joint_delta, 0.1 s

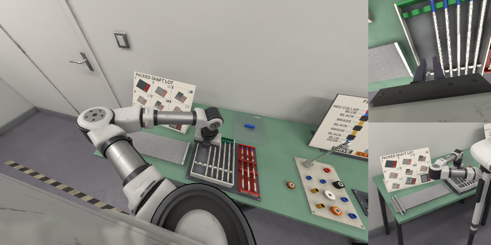R joints -69 95 96 137 90 82 -67, 571 8 888, 0 0 -100, 0 -100 0, 17. Torso joints 649. Base. Head 16 49. Camera 245 21 1438, 64 18 -75, 28 -96 0

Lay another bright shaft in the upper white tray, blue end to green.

R412512485493479503595500 B500500500
